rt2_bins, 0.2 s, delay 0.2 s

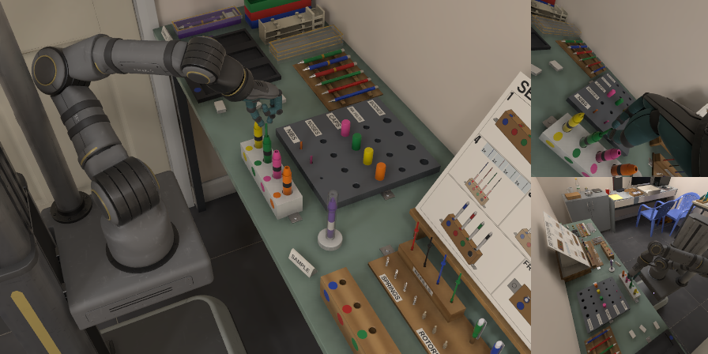R 357 40 136, 3 1 -100, 100 1 3, 0, tips 13 30 104, 14 48 106, 5 37 59. Base. Camera 57 -767 872, 24 65 -72, 92 -38 -4

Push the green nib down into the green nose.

0 126 128 128 128 128 128 204 128 128 128 128 128 128 128 128 128 128 128 128
